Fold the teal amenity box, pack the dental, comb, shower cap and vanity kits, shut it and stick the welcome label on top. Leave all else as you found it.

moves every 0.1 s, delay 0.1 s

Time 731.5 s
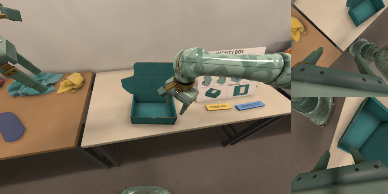C549 R533596321501600500428500569063e601537298 L420555316519597516566500425100e369540261 E500549

hold
hold
hold
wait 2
R501500499
hold
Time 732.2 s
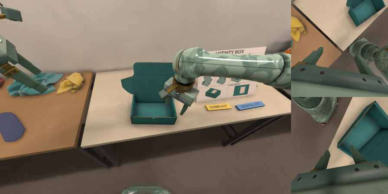C549 R532596320501600500424501565063e601537298 L420555316518597516566500425100e369540261 E500549

hold
hold
hold
B502498498
B504495494
B506492491
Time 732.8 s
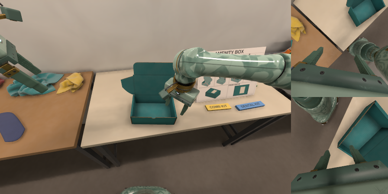C549 R533596320501600500424501565063e601538298 L420555316518597516566500425100e370540262 E500549

B509490489
B511488487
B513485484
R501501500 B514483481
B516481479
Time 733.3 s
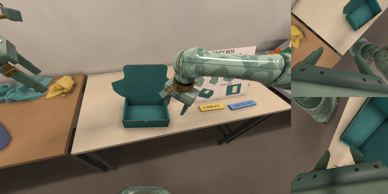C549 R533596320501600500424501565063e601538298 L420555316519597516566500425100e370540262 E500549

B518478476
B520476474
B521474472
B523473471
B524472469
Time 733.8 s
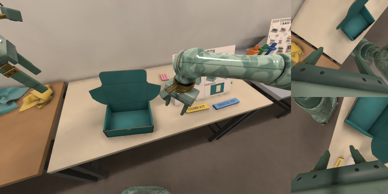C549 R533596320501600500424501565063e601538298 L420555316518597516566500425100e369540261 E500549

B525470467
B525468466
B526468465
B527467465
B527466464
